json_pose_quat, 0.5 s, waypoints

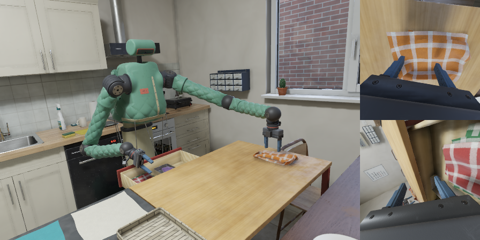R 552 -289 147, 88 24 -41, -42 0 -91, 73. L 980 315 187, 0 -1 -100, 99 -13 0, 77. Base. Camera 1664 -899 707, -77 60 -23, 63 78 -8
{"right": {"position": [0.552, -0.289, 0.147], "rotation": [0.450, -0.639, 0.544, -0.305], "gripper": 0.073}, "left": {"position": [0.980, 0.315, 0.187], "rotation": [0.002, 0.752, 0.660, -0.002], "gripper": 0.077}, "base": [0.000, 0.000, 0.000]}

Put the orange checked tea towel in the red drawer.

{"left": {"position": [0.981, 0.319, 0.163], "rotation": [0.000, 0.741, 0.671, 0.000]}}
